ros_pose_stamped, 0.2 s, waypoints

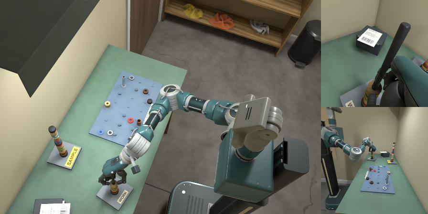R 486 130 120, -14 38 -92, 94 34 0, 16, tips 17 25 107, 17 68 108, 6 45 63, -10 43 56, -22 42 51. Camera 335 460 1332, 3 -52 -85, -97 -22 10
pose: {position: {x: 0.4864, y: 0.1302, z: 0.1205}, orientation: {x: -0.563, y: -0.801, z: -0.118, w: 0.168}}
gripper: {position: 0.0160}
thumb: {thumb_x: 0.0174, thumb_y: 0.0253, thumb_z: 0.1067}
index: {index_x: 0.0173, index_y: 0.0679, index_z: 0.1078}
middle: {middle_x: 0.0062, middle_y: 0.0447, middle_z: 0.0625}
ring: {ring_x: -0.0100, ring_y: 0.0430, ring_z: 0.0557}
little: {little_x: -0.0218, little_y: 0.0419, little_z: 0.0510}

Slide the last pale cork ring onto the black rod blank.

pose: {position: {x: 0.4860, y: 0.1304, z: 0.1207}, orientation: {x: -0.563, y: -0.801, z: -0.118, w: 0.168}}
gripper: {position: 0.0193}
thumb: {thumb_x: 0.0174, thumb_y: 0.0223, thumb_z: 0.1067}
index: {index_x: 0.0172, index_y: 0.0692, index_z: 0.1079}
ring: {ring_x: -0.0102, ring_y: 0.0432, ring_z: 0.0554}
little: {little_x: -0.0213, little_y: 0.0412, little_z: 0.0511}
